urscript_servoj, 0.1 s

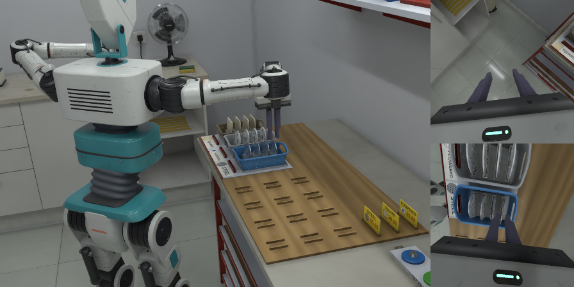R joints 94 65 -100 91 -88 85 -13, 476 -403 946, 0 0 -100, 62 -78 0, 16. L joints 125 64 -121 120 -97 69 56, 489 290 1040, 42 0 -91, 0 -100 0, 60. Torso joints 400. Base. Camera -1221 -1027 1665, 82 43 -38, 44 -90 -7
servoj([1.6488, 1.1335, -1.7376, 1.5875, -1.5414, 1.4774, -0.2226]) # right
rq_move(224) # right
servoj([2.1801, 1.1192, -2.1087, 2.1012, -1.6996, 1.2038, 0.9858]) # left
rq_move(135) # left
set_torso([0.400])
set_base([0.000, 0.000, 0.0000])

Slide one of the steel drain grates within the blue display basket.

servoj([1.6410, 1.1330, -1.7398, 1.5871, -1.5452, 1.4677, -0.2215]) # right
set_base([0.000, 0.000, -0.0001])
